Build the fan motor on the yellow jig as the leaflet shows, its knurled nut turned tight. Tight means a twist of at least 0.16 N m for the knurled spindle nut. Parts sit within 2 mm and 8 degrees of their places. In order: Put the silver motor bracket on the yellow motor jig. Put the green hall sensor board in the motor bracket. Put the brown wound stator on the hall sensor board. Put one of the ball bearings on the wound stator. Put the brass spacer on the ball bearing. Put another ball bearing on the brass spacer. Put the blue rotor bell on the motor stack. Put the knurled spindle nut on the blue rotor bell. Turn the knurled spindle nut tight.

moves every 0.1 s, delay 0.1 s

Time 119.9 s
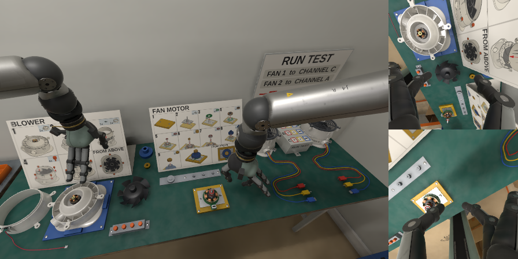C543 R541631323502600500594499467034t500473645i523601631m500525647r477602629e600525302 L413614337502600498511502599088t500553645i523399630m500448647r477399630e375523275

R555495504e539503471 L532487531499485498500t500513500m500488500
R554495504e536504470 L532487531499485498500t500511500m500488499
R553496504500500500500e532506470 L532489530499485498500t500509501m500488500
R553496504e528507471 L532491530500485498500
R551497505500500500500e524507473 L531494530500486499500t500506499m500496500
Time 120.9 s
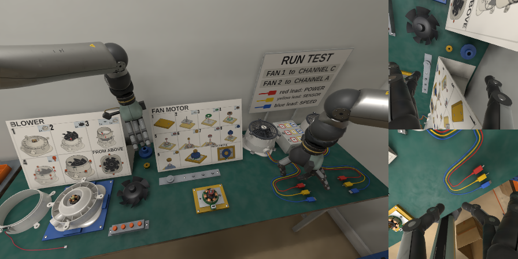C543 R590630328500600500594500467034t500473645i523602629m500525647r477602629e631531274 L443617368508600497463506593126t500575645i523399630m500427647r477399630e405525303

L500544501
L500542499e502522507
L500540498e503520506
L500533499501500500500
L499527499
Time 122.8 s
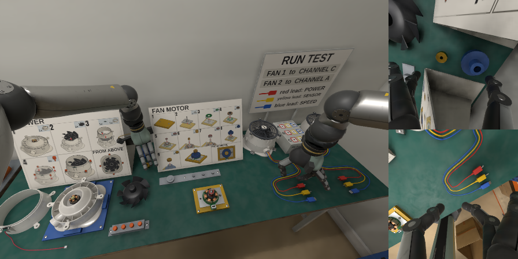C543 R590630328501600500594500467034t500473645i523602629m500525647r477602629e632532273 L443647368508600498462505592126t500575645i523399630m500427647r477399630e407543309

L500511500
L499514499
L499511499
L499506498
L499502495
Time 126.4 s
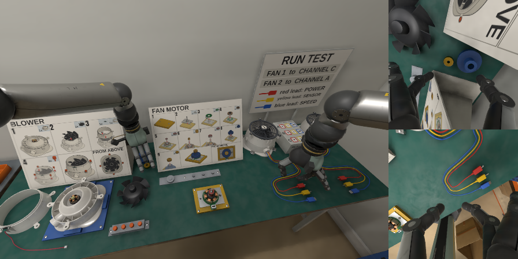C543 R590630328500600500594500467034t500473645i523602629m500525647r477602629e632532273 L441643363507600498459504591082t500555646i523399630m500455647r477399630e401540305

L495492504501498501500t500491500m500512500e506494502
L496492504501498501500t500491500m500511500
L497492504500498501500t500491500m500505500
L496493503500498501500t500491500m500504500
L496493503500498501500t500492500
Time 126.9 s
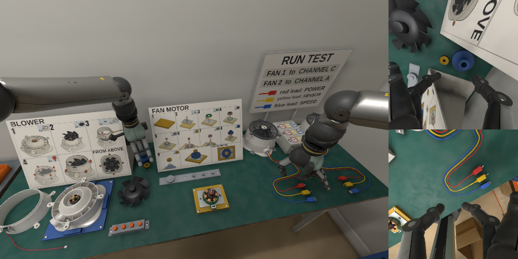C543 R590630328500600500594500467034t500473645i523602629m500525647r477602629e632532274 L439638366504600499455503589058t500544645i523399630m500468647r477399630e403537306

L496494503500498501500t500490500
L496494503501498501500t500498500i500499499m500505499r500499499
L496495503501498501500t500488497i500501501m500520494r500501501
L496495503500499501500t500498500i500499499m500501500r500499499
L497494503500499501500t500498500i500498498m500498501r500498498
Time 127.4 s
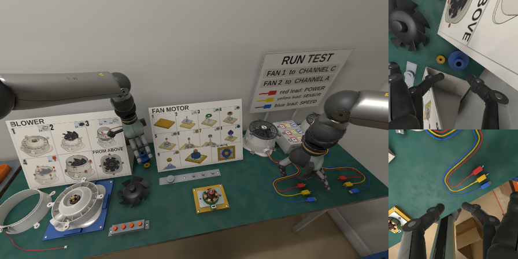C543 R590630328500600500594500467034t500473645i523602629m500525647r477602629e632532274 L437636368503600500452501588037t500533645i523400631m500479645r477399631e403536306

L497494502500498501500t500499501m500490503
L497496501m500494501
L498498501500499501500i500497497r500497497
L498499501
hold
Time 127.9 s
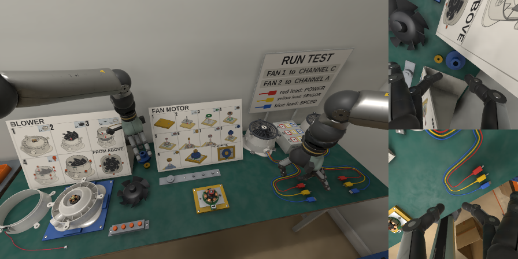C543 R590630328500600500594500467034t500473645i523602629m500525647r477602629e632532274 L435634370501600500450501587043t500531645i523399631m500471647r477399631e405535306

L498499500
L498499500
L498499500501499501500
L499500500
hold
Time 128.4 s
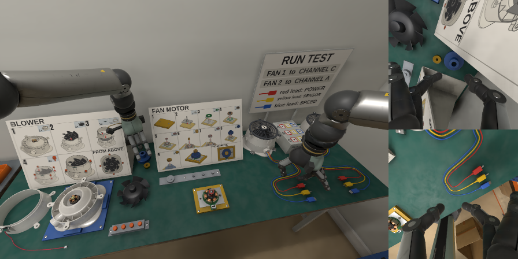C543 R590630328500600500594500467034t500473645i523602629m500525647r477602629e632532273 L435634371500600500449500586043t500531645i523399631m500470647r477399631e406535307

hold
L499499499
hold
L499500499
L500507499
L500515499
L499523498
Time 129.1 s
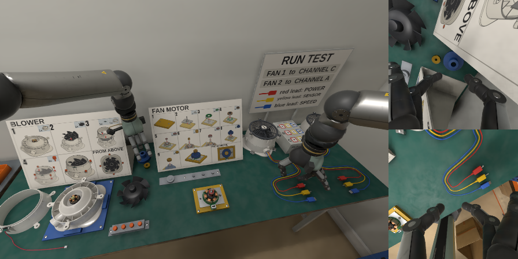C543 R590630328500600500594500467034t500473645i523602629m500525647r477602629e632532274 L435636371500600500449500586043t500531645i523399631m500470647r477399631e406536307

L499529499
L499531499
L500529499
L500521499
L500514499
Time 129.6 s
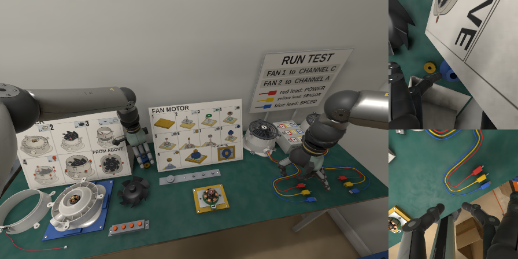C543 R590630328500600500594500467034t500473645i523602629m500525647r477602629e632532273 L435652371500600500449500586043t500531645i523399631m500470647r477399631e407545309

L500506498
hold
L499499499
hold
Lt500498500i500498498m500502500r500498498
Lt500495500m500505500
Lt500495500
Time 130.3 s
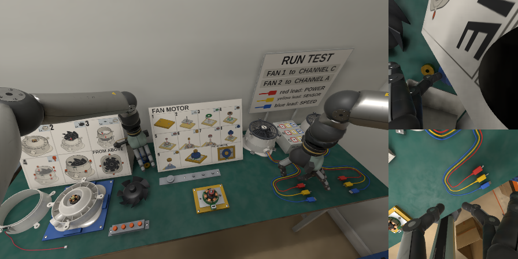C543 R590630328500600500594500467034t500473645i523602629m500525647r477602629e632532273 L435654371500600500449500586043t500531645i523400631m500470647r477399631e408547310

Lt500495500m500505500
Lt500495500m500505500
Lt500495500m500505500
Lt500495500m500505500
Lt500499500m500505500
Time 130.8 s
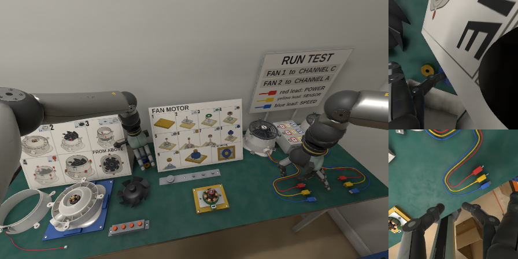C543 R590630328500600500594500467034t500473645i523602629m500525647r477602629e632532273 L435654371500600500449500586029t500524645i523400632m500478647r477400632e408547310

Lt500498499m500502499
Lt500487496i500499499m500519493r500499499
Lt500475489i500502501m500534482r500502501
Lt500468484i500505504m500543473r500505504
L499498499i500506505r500506505
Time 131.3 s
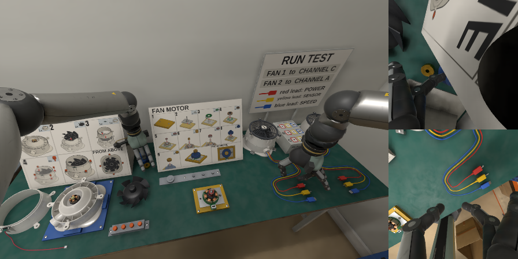C543 R590630328500600500594500467034t500473645i523602629m500525647r477602629e632532273 L435654371500600500449500586024t500522645i523402633m500481646r477402633e408547310

L499491499t500470485i500505503m500543473r500505503
L500481498i500503502r500503502
L501466495i500502502r500503502
L501455490i500506503r500506503e493474493
L502455477i500504503r500505503e486471488
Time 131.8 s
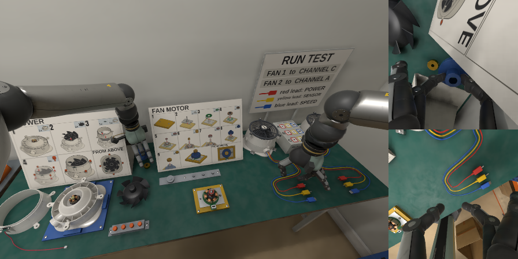C543 R590630328500600500594500467034t500473645i523602629m500525647r477602629e632532273 L435644370500600501449499586022t500521644i523409639m500481646r477410639e406543308

L505464463i500501501e479475483
L507478453t500471486r500505502
L508490447499500500500
L509497444
L511499445r500504502
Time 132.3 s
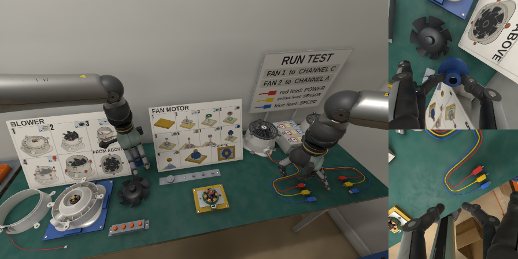C543 R590630328500600500594500467034t500473645i523602629m500525647r477602629e632532274 L439631347500600501449499586022t500521644i523413641m500481646r477419643e393532298

L520499449499498500500e493498494
L531499456499496500500e506496504
L543499470499495500500e522497516
L552499482499494500500e535499524
L554499491499493499500e542499525
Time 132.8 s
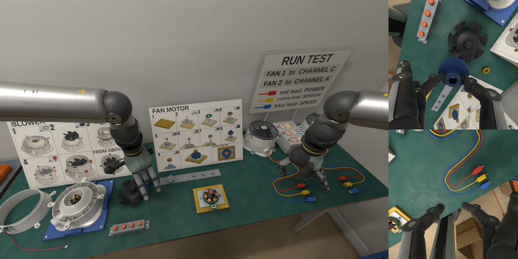C543 R590630329501600500594500467034t500473645i523602629m500525647r477602629e632532274 L453631327500600501445499583022t500521644i523413641m500481646r477422645e392531298

L556498493499492499500
L555498493499492499500
L554498492499493499500
L556498493500493499500
L554498493500492500500e551502512
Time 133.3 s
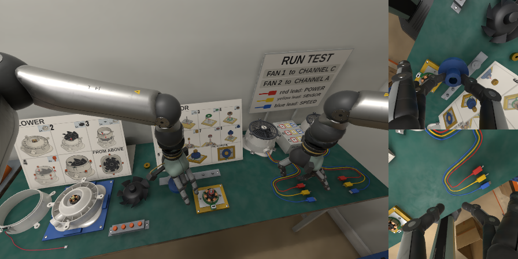C543 R590630328501600500594500467034t500473645i523602629m500525647r477602629e632532274 L486630322500600499432501574022t500521644i523413641m500481646r477422645e417531310

L553499493500492500500e552501508
L551500493500493499500
L540503494500495499500
L530507495500496499500
L516513498
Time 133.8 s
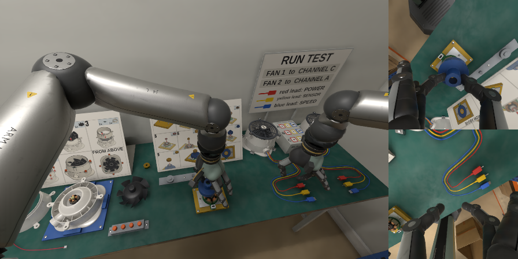C543 R590630328500600500594500467034t500473645i523602629m500525647r477602629e631532274 L513631320500600499424501565022t500521644i523413641m500481646r477422645e442533314

L505517499500499499500
L499516499
L498512499
L499506499
hold
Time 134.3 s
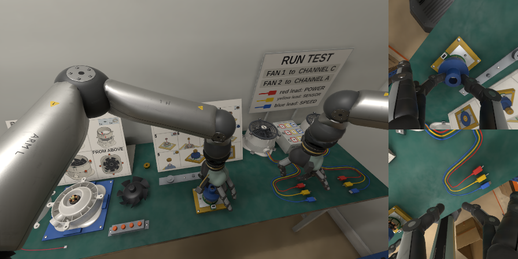C543 R590630328500600500594500467034t500473645i523602629m500525647r477602629e631532274 L516640320501600499423502563022t500521644i523413641m500481646r477422645e447539315

hold
hold
L498499501
L498500502
L498502502
L498503501
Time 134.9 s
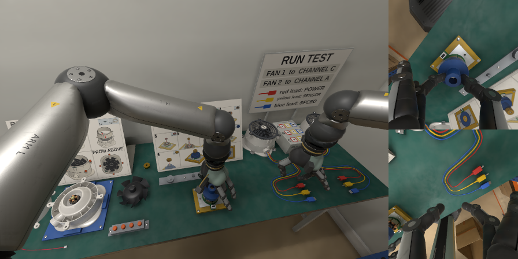C543 R590630328500600500594500467034t500473645i523602629m500525647r477602629e631532274 L515640320501600499423502563022t500521644i523413641m500481646r477422645e447539315

L498504500
L499504500
L499504499
L499505499
L499508499
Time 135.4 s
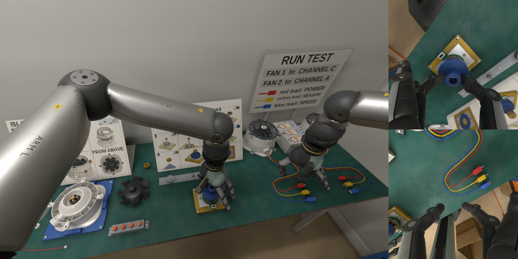C543 R590630328500600500594500467034t500473645i523602629m500525647r477602629e631532274 L515643321501600499423502563022t500521644i523413641m500481646r477422645e447541316

L499511499
L499511499
L499509499t500478491i500499499m500535482
L499505499t500492498i500499500m500513496
Lt500501500m500500501
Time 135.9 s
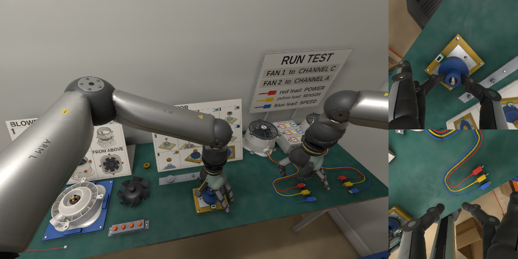C543 R590630328500600500594500467034t500473645i523602629m500525647r477602629e631532274 L515648321501600499423502563022t500521644i523413641m500481646r477422645e448545316

Li500499499m500499500
L500500499t500501500
Li500501501m500500499
L499500499t500502499i500499500m500498499
Lt500507500i500495497m500493500r500492496
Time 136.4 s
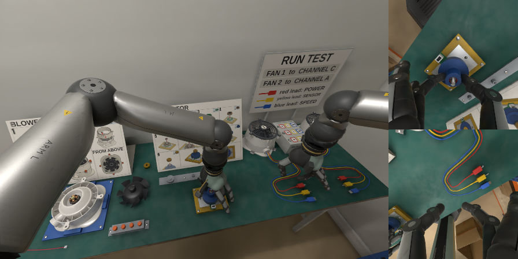C543 R590630328500600500594500467034t500473645i523602629m500525647r477602629e631532274 L515649321501600499423502563027t500523645i523413641m500478647r477422645e448545316

Lt500510500i500492494m500491500r500486492
Lt500507500i500491493m500493500r500481488
Li500494495m500497500
L499495499t500501500i500489491r500489492
L499488499r500493494e500490499
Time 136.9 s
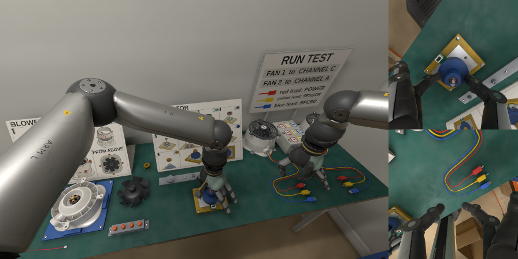C543 R590630328500600500594500467034t500473645i523602629m500525647r477602629e631532274 L515649321501600499423502563043t500531644i523408638m500470646r477405635e448545316

L498477500r500495496
L495464501i500496496
L486460505t500501500i500498498
L474466512t500496500i500499499m500507499r500501501
L464480518500500500500t500500501i500497497m500501500r500499500
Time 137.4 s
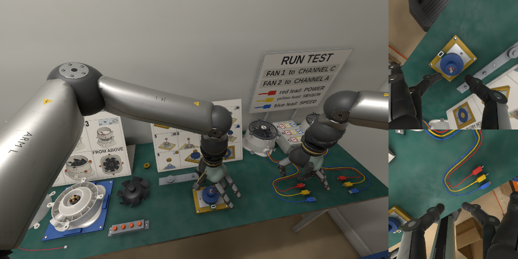C543 R590631328500600500594500467034t500473645i523602629m500525647r477602629e631532274 L512635322501600499423501563043t500532644i523400632m500470646r477398629e443536315

L457495522t500497500i500497497m500504499r500501500
L454505523t500500501i500496496m500498501r500499499e467499496
L453509524t500499500i500497498
L455510523501500501500r500496497
L454510523i500497497
